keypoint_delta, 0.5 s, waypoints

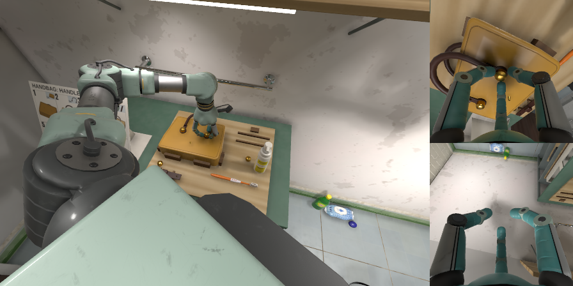R 526 270 61, 31 79 53, -76 -13 63, 38, tips 0 -27 147, 23 13 146, -23 13 146. L -34 601 503, 0 100 0, 69 0 -72, 26, tips 0 21 147, 18 -10 146, -18 -11 146. Base. Head 42 53. Camera 694, 0 80 60, 100 0 0

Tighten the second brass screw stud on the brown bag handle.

R500500500503500497496499503t500500500i500500500m501501500 L500502500494499508505500492t500494500i496503501m504502500 B500500500 E499500
